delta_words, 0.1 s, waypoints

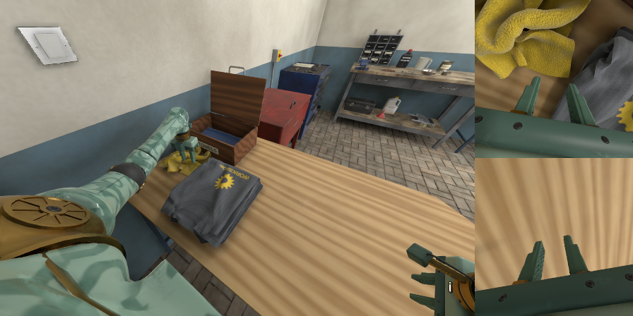R 400 443 80, 16 95 27, 53 -32 79, 30. L -231 486 570, 0 100 0, 95 0 -32, 40. Base. Head 34 40. Camera 1389, 0 64 76, 100 0 0

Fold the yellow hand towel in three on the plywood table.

R right 0 L right 2 down 5 ccw 5 B500500500 E497500
